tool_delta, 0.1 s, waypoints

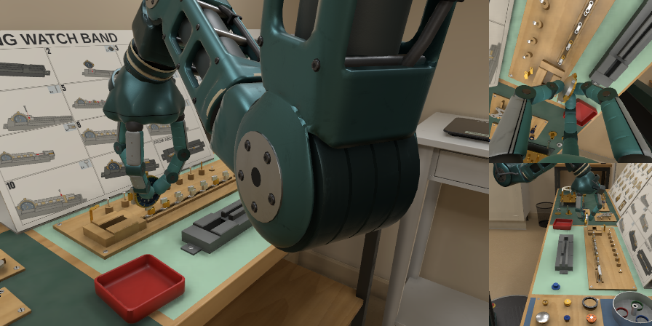R -121 215 485, 0 100 0, 80 0 -60, 11, tips 0 -20 153, 10 6 152, -9 5 152. Base. Camera 295, 1 35 94, 100 -3 0

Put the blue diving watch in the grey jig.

R532539502500500499489t500506497i499497499m501498499 B500500500
